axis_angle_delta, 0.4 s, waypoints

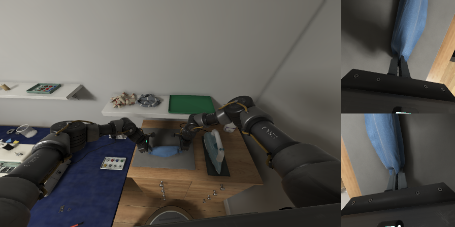R 522 -110 891, 1 21 -98, 100 -3 0, 4. L 529 101 893, -1 -33 -95, -100 3 0, 5. Base. Head -5 45. Camera 131 -7 1645, 70 -6 -71, -9 -100 0

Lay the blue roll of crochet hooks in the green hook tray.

right position: 0.0 0.0 1.1; rotation: -0.12 -0.99 0.03 0.9; gripper: 0.4
left position: 0.0 0.1 1.1; rotation: 0.16 -0.94 -0.30 1.9; gripper: 0.4
base: 0.0 0.0 0.0
